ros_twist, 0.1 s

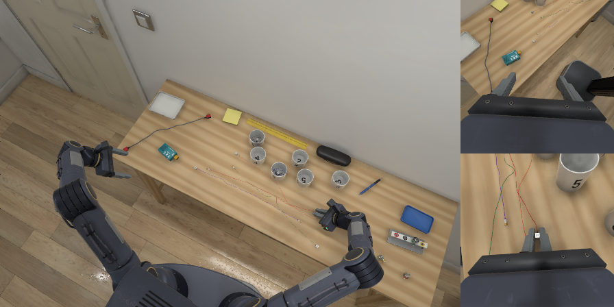R 541 -336 19, 25 56 -79, 91 -41 0, 9. L 451 439 242, 30 -53 -79, -87 -50 0, 88. Camera 60 -153 1502, 39 15 -91, 29 -96 -4

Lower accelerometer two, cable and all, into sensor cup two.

right_twist: {linear: {x: 0.003, y: 0.002, z: 0.062}, angular: {x: 0.00, y: 0.00, z: 0.00}}
right_gripper: {position: 0.006}
left_twist: {linear: {x: 0.000, y: 0.000, z: 0.000}, angular: {x: 0.00, y: 0.00, z: 0.00}}
left_gripper: {position: 0.088}
